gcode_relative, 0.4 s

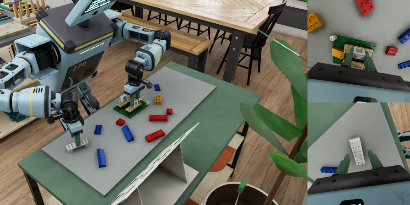R 401 -355 58, -1 -1 -100, -93 37 0, 55. L 443 16 72, 0 0 -100, -4 -100 0, 31. Base. Camera 1175 -880 938, -45 66 -60, 81 59 4

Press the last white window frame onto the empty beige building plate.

T2 G91 G1 X-1.0 Y-0.4 Z7.0 A0.0 B0.0 C0.0 S0.7
